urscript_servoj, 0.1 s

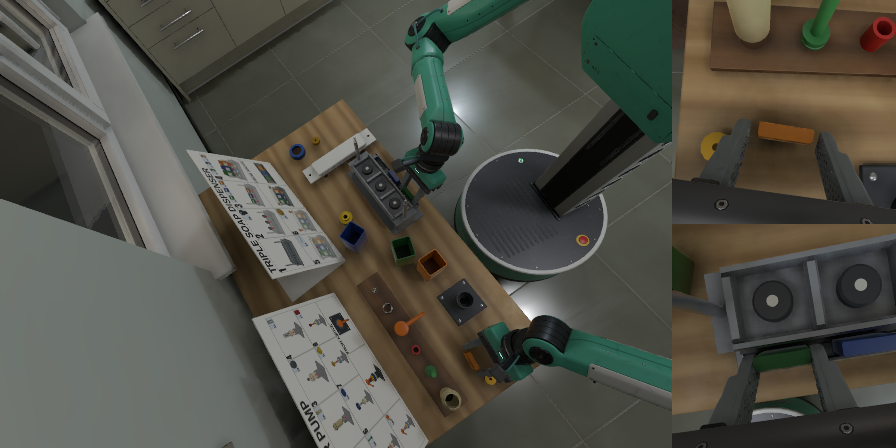R joints 42 29 -62 112 -147 92 56, 553 -92 73, 37 5 -93, 14 -99 0, 43. L joints 74 60 -106 105 -139 47 68, 618 350 39, 52 0 -85, 0 -100 0, 55. Torso joints 690. Camera 760 226 958, 2 -35 -94, -90 41 -17
servoj([0.7371, 0.5136, -1.0752, 1.9499, -2.5598, 1.6029, 0.9804]) # right
rq_move(156) # right
servoj([1.2987, 1.0482, -1.8478, 1.8254, -2.4264, 0.8253, 1.1902]) # left
rq_move(128) # left
set_torso([0.690])

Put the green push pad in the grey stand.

servoj([0.7373, 0.5131, -1.0757, 1.9476, -2.5594, 1.6025, 0.9794]) # right
rq_move(128) # right
servoj([1.2989, 1.0475, -1.8476, 1.8238, -2.4238, 0.8244, 1.1885]) # left
rq_move(221) # left
